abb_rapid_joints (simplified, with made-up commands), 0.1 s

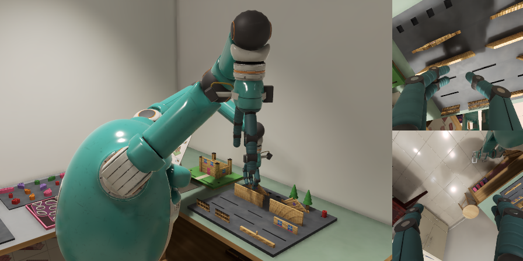R joints 143 16 84 86 49 115 3, 307 -437 524, 0 0 -100, 0 100 0, 126, tips 0 -75 146, 12 74 147, -12 74 147. L joints 104 80 -107 106 -81 67 -32, 444 340 109, -2 6 -100, 26 -96 -6, 29, tips 0 24 146, 12 -23 147, -12 -23 146. Torso joints 473. Base. Camera 200 -1184 789, 1 96 -28, 100 -1 0
T_ROB_R: MoveAbsJ [142.8,16.0,83.9,85.8,48.7,115.0,3.4], v10, fine, tool0;
T_ROB_R: g_MoveTo 126.1;
T_ROB_R: Set_thumb [0.0,-74.9,145.6];
T_ROB_R: Set_index [11.5,73.6,146.7];
T_ROB_R: Set_middle [-11.5,73.6,146.7];
T_ROB_L: MoveAbsJ [103.9,79.5,-107.2,105.6,-81.4,67.2,-31.8], v10, fine, tool0;
T_ROB_L: g_MoveTo 29.3;
T_ROB_L: Set_thumb [0.0,23.7,145.7];
T_ROB_L: Set_index [11.5,-22.7,146.7];
T_ROB_L: Set_middle [-11.5,-22.6,146.3];
Set_torso [473.0];
Set_base [0.0,0.0,0.0];

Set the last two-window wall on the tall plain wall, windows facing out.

T_ROB_R: MoveAbsJ [142.5,15.9,84.0,85.9,48.8,115.0,3.4], v20, fine, tool0;
T_ROB_L: MoveAbsJ [103.4,71.5,-105.4,102.5,-81.8,66.4,-45.8], v400, fine, tool0;
T_ROB_L: g_MoveTo 29.1;
T_ROB_L: Set_thumb [0.0,23.8,145.7];
T_ROB_L: Set_middle [-11.5,-23.2,146.3];
Set_torso [474.3];
Set_base [0.1,0.0,0.0];
